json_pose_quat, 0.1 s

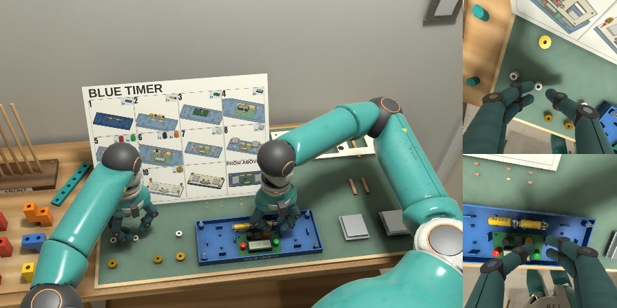R 393 -98 60, -2 -7 -100, -34 -94 7, 18, tips 0 -18 146, 12 17 146, -12 17 147. L 573 161 53, 1 3 -100, -15 -99 -3, 17, tips 0 18 146, 12 -17 147, -12 -17 147. Base. Camera -39 353 985, 53 -40 -74, -60 -80 1
{"right": {"position": [0.393, -0.098, 0.060], "rotation": [0.036, 0.984, -0.172, -0.003], "gripper": 0.018, "thumb": [0.000, -0.018, 0.146], "index": [0.012, 0.017, 0.146], "middle": [-0.012, 0.017, 0.147]}, "left": {"position": [0.573, 0.161, 0.053], "rotation": [0.015, -0.997, 0.075, -0.004], "gripper": 0.017, "thumb": [0.000, 0.018, 0.146], "index": [0.012, -0.017, 0.147], "middle": [-0.012, -0.017, 0.147]}, "base": [0.000, 0.000, 0.000]}

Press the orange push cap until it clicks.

{"right": {"rotation": [0.036, 0.984, -0.172, -0.004], "gripper": 0.017, "thumb": [0.000, -0.018, 0.145]}, "left": {"position": [0.573, 0.161, 0.052]}}
